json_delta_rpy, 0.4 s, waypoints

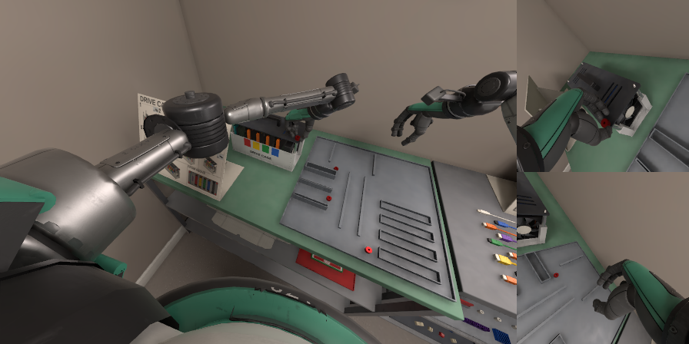R 609 -275 236, 0 -1 -100, 96 27 -1, 28, tips 15 25 124, 24 68 125, 7 68 125, -10 40 66, -21 39 60. L 598 30 184, 0 0 -100, -57 -82 0, 20, tips 15 -28 125, 23 -64 125, 6 -63 125, -10 -40 66, -21 -39 60. Base. Head 17 49. Camera 85 21 571, 61 19 -77, 28 -96 -1

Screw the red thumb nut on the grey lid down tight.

{"right": {"position": {"x": 0.2, "y": 0.7, "z": 0.2}, "thumb": {"thumb_x": 0.2, "thumb_y": -0.5, "thumb_z": 0.0}, "index": {"index_x": -0.1, "index_y": -0.7, "index_z": 0.0}, "middle": {"middle_x": 0.0, "middle_y": -0.2, "middle_z": 0.0}, "ring": {"ring_x": -0.1, "ring_y": 0.1, "ring_z": -0.3}, "little": {"little_x": 0.4, "little_y": 0.5, "little_z": -0.3}}, "left": {"position": {"x": -0.5, "y": 0.4, "z": -0.4}, "rotation": {"roll": 0.2, "pitch": 0.2, "yaw": 1.6}, "grip": 0.15, "thumb": {"thumb_x": 0.6, "thumb_y": 0.5, "thumb_z": -0.7}, "index": {"index_x": 0.0, "index_y": 7.5, "index_z": 0.1}, "middle": {"middle_x": 0.0, "middle_y": 7.2, "middle_z": 0.1}, "ring": {"ring_x": -0.1, "ring_y": -0.1, "ring_z": 0.4}, "little": {"little_x": 0.0, "little_y": -0.2, "little_z": -0.4}}, "base": {"forward": 0.0, "left": -0.1, "turn_left": 0.0}, "head": {"pan": 0.0, "tilt": -0.1}}
